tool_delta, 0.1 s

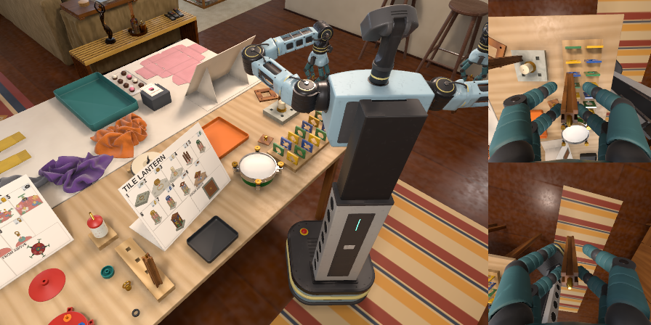R 986 853 1319, 1 100 0, 86 0 -51, 36, tips 19 -26 131, 19 26 131, -19 16 130, -19 -15 130. L 311 865 1339, 1 100 -1, 70 -1 -72, 35, tips 19 26 131, 19 -26 131, -19 -16 130, -19 15 130. Base. Camera 1157, -1 72 69, 100 1 0

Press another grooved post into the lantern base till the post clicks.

R500500500500500500501t500500500i500500500m500484493r500516493 L492422501501500500499t500500500i500500500m500516493r500484493 B500500500
